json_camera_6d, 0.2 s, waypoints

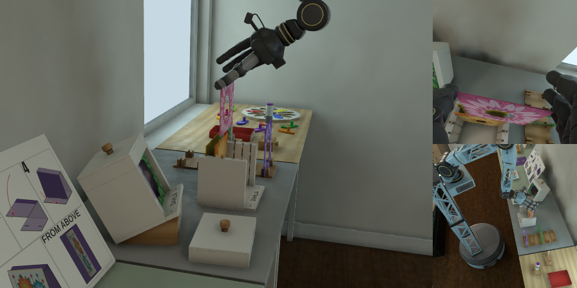R 28 -193 1374, -80 49 35, 14 -40 90, 133, tips 0 -84 177, 30 71 180, 0 73 180, -30 87 177. Camera 533, 4 -96 -27
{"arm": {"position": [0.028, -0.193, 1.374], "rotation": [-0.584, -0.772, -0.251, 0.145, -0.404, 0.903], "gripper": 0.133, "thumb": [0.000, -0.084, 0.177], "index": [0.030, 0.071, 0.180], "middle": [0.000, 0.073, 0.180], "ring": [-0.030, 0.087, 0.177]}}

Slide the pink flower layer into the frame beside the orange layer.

{"arm": {"position": [0.034, -0.171, 1.347], "rotation": [-0.584, -0.772, -0.251, 0.142, -0.401, 0.905], "gripper": 0.118, "thumb": [0.000, -0.072, 0.180], "index": [0.030, 0.071, 0.180], "middle": [0.000, 0.073, 0.180], "ring": [-0.030, 0.067, 0.182]}}
